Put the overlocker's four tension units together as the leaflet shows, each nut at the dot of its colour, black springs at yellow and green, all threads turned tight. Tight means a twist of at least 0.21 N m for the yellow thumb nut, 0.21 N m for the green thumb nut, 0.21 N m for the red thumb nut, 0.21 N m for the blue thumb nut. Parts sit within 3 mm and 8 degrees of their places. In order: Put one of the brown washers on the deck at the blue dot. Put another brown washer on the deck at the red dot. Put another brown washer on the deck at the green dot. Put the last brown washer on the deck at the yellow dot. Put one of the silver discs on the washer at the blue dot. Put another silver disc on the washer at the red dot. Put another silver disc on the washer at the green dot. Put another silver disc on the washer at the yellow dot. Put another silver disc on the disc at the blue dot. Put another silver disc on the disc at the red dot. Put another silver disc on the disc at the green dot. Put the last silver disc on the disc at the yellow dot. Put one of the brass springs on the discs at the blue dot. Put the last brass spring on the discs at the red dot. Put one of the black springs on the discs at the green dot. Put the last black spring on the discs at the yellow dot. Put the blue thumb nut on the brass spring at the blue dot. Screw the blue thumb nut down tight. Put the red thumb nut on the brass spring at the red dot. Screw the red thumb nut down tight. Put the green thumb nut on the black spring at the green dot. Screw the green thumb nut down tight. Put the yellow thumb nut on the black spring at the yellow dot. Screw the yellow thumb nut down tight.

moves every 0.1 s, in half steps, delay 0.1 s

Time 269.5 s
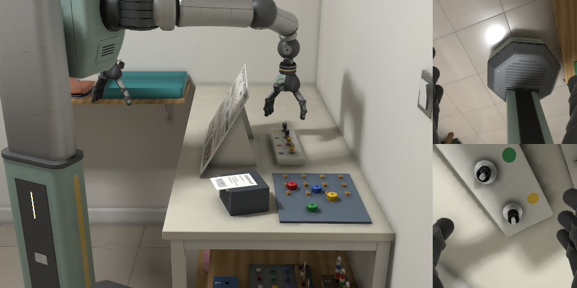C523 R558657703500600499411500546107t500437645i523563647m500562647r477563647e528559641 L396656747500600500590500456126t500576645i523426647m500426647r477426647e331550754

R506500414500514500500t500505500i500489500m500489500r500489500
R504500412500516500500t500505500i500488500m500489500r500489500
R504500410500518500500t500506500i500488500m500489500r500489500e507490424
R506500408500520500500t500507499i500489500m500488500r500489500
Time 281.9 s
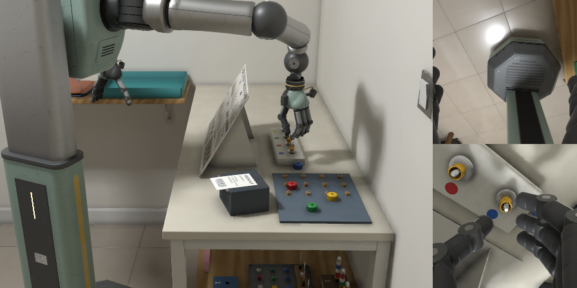C523 R558659658500600499566500425022t500479645i523520646m500519646r477519647e530558596 L396656747500600500590500456126t500576645i523426647m500426647r477426647e331550754

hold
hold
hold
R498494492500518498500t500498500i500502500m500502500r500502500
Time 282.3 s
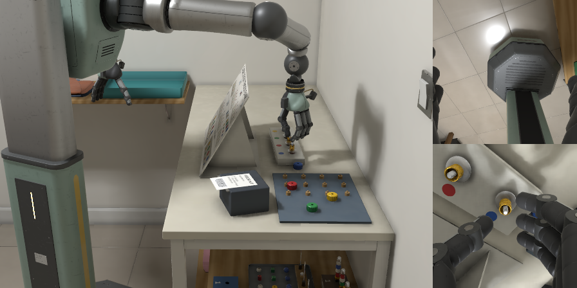C523 R559660657500600500566500425022t500479645i523520646m500519646r477519647e530559596 L396656747500600500590500456126t500576645i523426647m500426647r477426647e331550754

R497492484500538498500t500495500i500505500m500506500r500506500
R495494476502560500500t500492500i500508500m500508500r500508500
R497496474502576500500
R497498474500586500500i500504500
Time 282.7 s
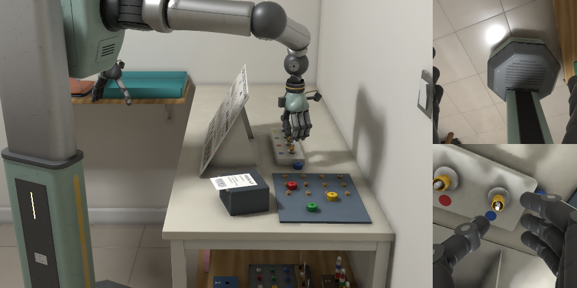C523 R558659654500600500537500407033t500474645i523525647m500525646r477525647e529558593 L396656747500600500590500456126t500576645i523426647m500426647r477426647e331550754

R497500478500588500500
R497500480500586500500
R497500478500586500500
R495500478500588500500
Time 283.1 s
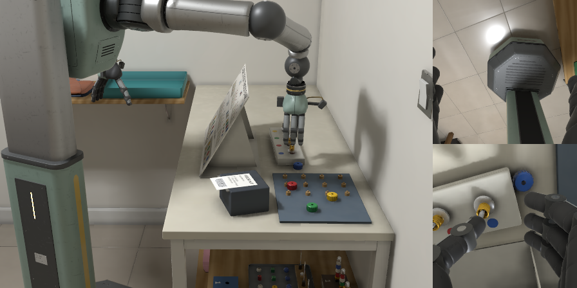C523 R558660649500600500473500404038t500471645i523527647m500527647r477527647e528557589 L396656747500600500590500456126t500576645i523426647m500426647r477426647e331550754

R495500480500586500500
R497500480500588500500
R497500478500588500500
R497500476500588500500
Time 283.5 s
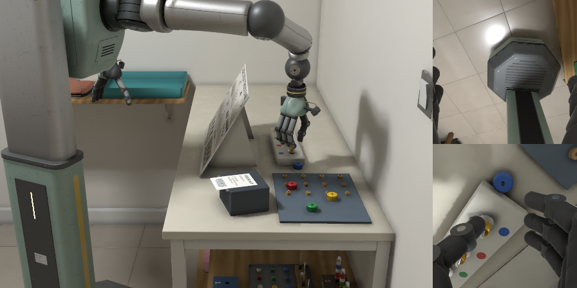C523 R558660645500600500420500440039t500471645i523527647m500527647r477527647e527557586 L396656747500600500590500456126t500576645i523426647m500426647r477426647e331550754

R497500476500584500500
R497500476500574500500
R497500478500560500500
R497500484500536500500
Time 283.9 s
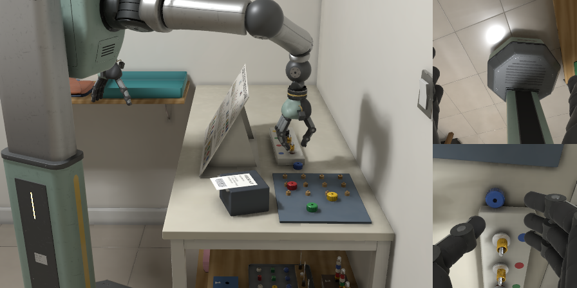C523 R558661640500600500400500494039t500471645i523527647m500527647r477527647e526555583 L396656747500600500590500456126t500576645i523426647m500426647r477426647e331550754

R498498494
hold
hold
Ri500501500
Rt500493502i500510502m500507502r500510502
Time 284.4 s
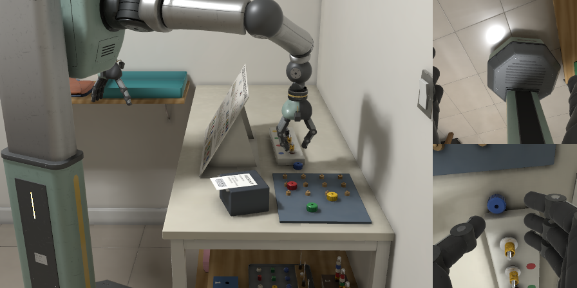C523 R558661639500600500400500504039t500471645i523527647m500527647r477527647e525555581 L396656747500600500590500456126t500576645i523426647m500426647r477426647e331550754

Rt500478505i500531503m500522504r500531503
Rt500463502i500561491m500537502r500561491
Rt500463499i500557486m500539498r500557486
Rt500470496i500539485m500528496r500539485
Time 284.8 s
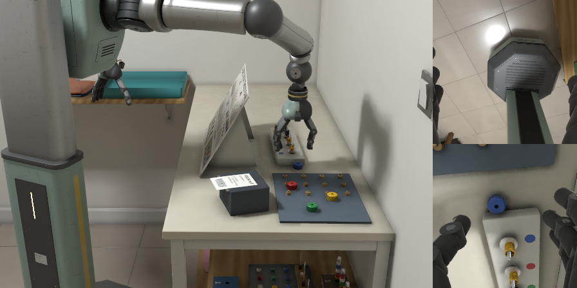C523 R558661639500600500400500504088t500448649i523569647m500554651r477569648e525555581 L396656747500600500590500456126t500576645i523426647m500426647r477426647e331550754

Rt500482496i500518489r500518489
Ri500510493r500510493
Ri500508494r500508494
Rt500500499i500506495m500499500r500507495
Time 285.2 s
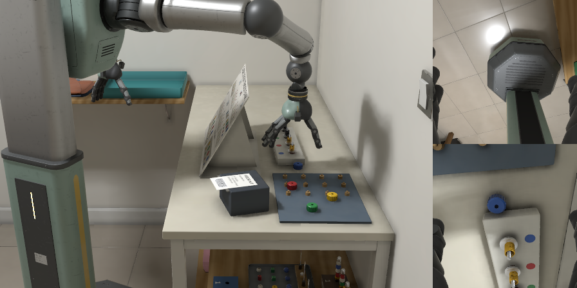C523 R558661639500600500400500504126t500426646i523598633m500574647r477597633e525555581 L396656747500600500590500456126t500576645i523426647m500426647r477426647e331550754

Rt500504500m500495500
Rt500508500m500491500
Rt500510499i500501499m500490499
Rt500510499m500490499
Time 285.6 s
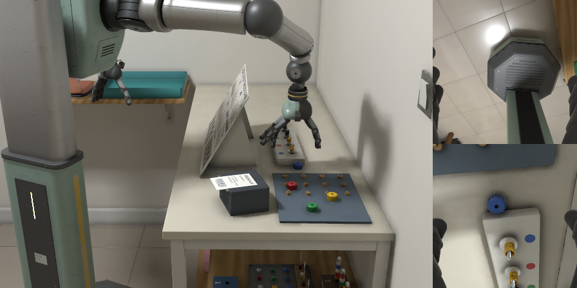C523 R558661639500600500400500504118t500431646i523602629m500567647r477603629e525555581 L396656747500600500590500456126t500576645i523426647m500426647r477426647e331550754

Rt500508499m500490499
Rt500507500m500489500
Rt500506500m500489500
Rt500506500m500488501
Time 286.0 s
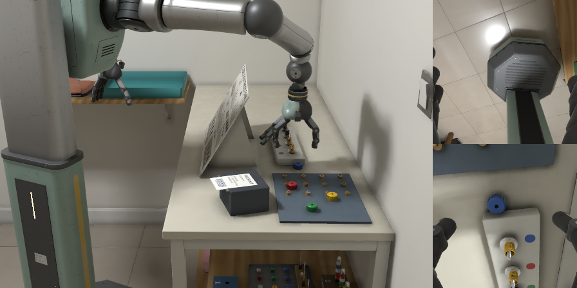C523 R558661639500600500400500504096t500440645i523602629m500554646r477603629e525555581 L396656747500600500590500456126t500576645i523426647m500426647r477426647e331550754

Rt500507499m500488500
Rt500508500m500488500
Rt500508500m500488500
Rt500509500m500489500
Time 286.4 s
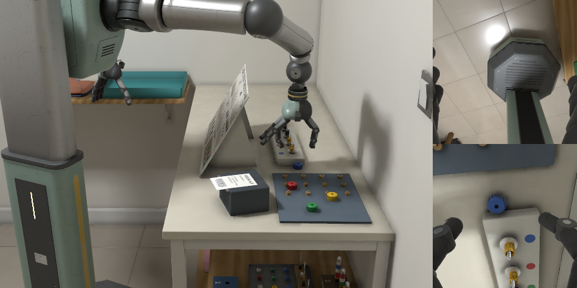C523 R558661639500600500400500504075t500448645i523602629m500540647r477603629e525555581 L396656747500600500590500456126t500576645i523426647m500426647r477426647e331550754

Rt500509500m500488500
Rt500509500m500495500
Rt500509500m500495500
Rt500510500m500497500
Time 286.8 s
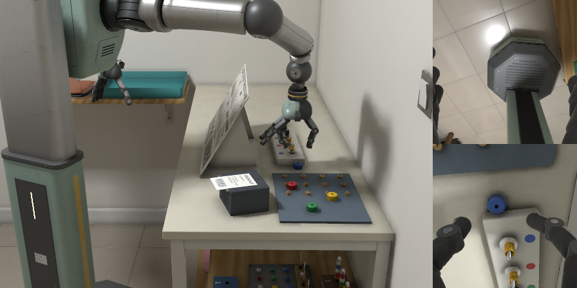C523 R558661639500600500400500504055t500457645i523602629m500530647r477603629e525555581 L396656747500600500590500456126t500576645i523426647m500426647r477426647e331550754

Rt500511500
Rt500508500m500499500
Rt500503499i500499501m500493498r500499501
Rt500501500i500501500m500499500r500499500
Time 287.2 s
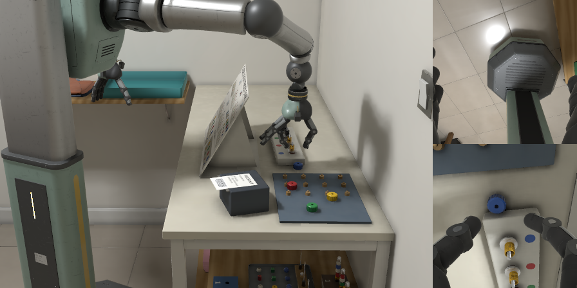C523 R558661639500600500400500504043t500466645i523602629m500527647r477603629e525555581 L396656747500600500590500456126t500576645i523426647m500426647r477426647e331550754

Rt500504500
Rt500503500i500500501m500499500
Rt500506499i500496503m500493498r500501500
Rt500502500i500499500m500501500r500504496
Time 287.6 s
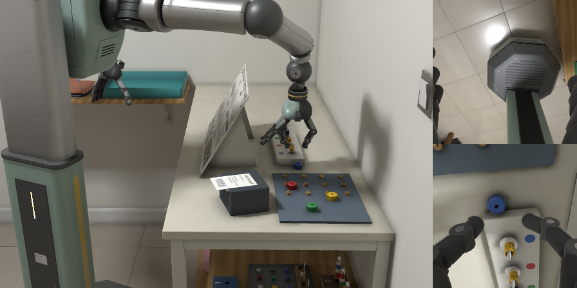C523 R558661639500600500400500504037t500470645i523603629m500525646r477598633e525555581 L396656747500600500590500456126t500576645i523426647m500426647r477426647e331550754

R498500500t500502500i500502498r500504496
R500504502i500504496
R502510504500498500500
R504514508i500504496
